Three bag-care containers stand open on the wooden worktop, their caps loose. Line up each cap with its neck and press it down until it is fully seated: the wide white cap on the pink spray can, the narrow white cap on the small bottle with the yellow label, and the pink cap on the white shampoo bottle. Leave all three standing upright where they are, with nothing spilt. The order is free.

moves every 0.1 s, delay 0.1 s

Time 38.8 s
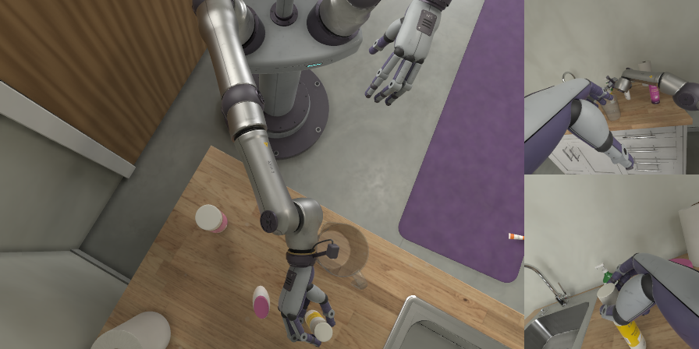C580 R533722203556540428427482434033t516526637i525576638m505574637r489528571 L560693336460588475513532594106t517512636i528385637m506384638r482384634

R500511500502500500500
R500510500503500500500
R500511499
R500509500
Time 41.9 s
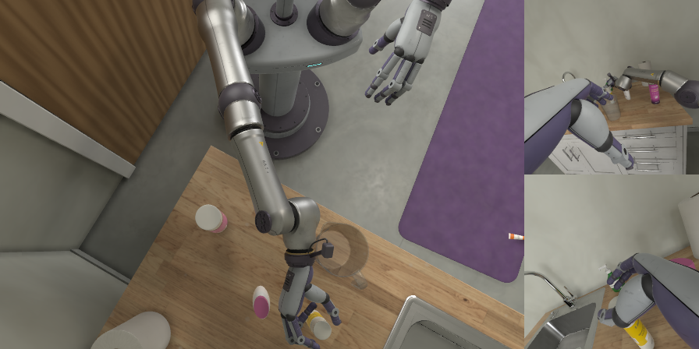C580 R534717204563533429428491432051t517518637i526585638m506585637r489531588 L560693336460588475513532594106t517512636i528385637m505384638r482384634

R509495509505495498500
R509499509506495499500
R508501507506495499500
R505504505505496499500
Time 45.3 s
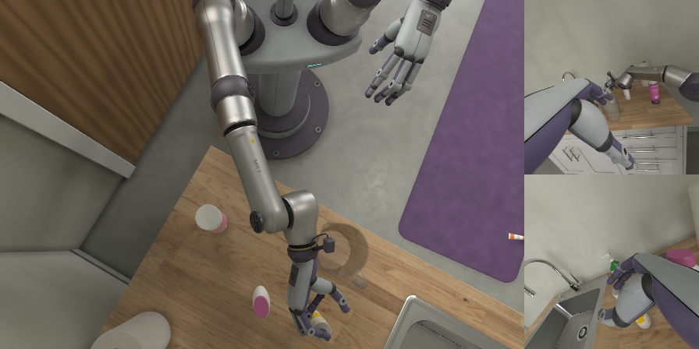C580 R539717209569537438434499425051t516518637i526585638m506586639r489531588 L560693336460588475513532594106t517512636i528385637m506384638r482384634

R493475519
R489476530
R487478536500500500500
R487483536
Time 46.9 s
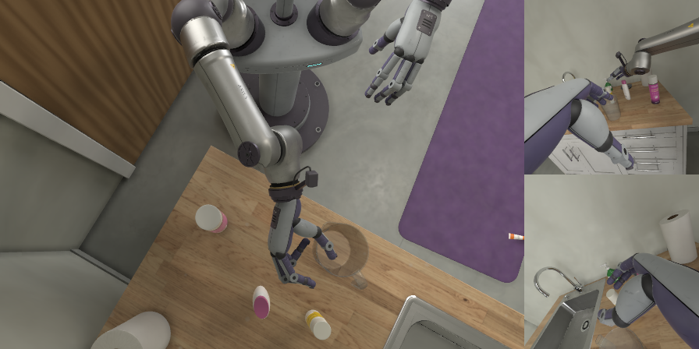C580 R529698237570537438434500425051t516518637i526585638m505586638r489531588 L560693336460588475513532594106t517512636i528385637m505384638r482384634

hold
hold
hold
hold
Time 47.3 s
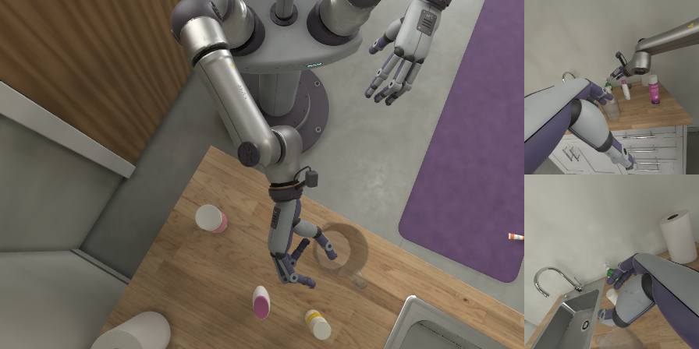C580 R529698237570537438434500425051t516518637i526585638m505586638r489531588 L560693336460588475513532594106t517512636i528385637m506384638r482384634

done
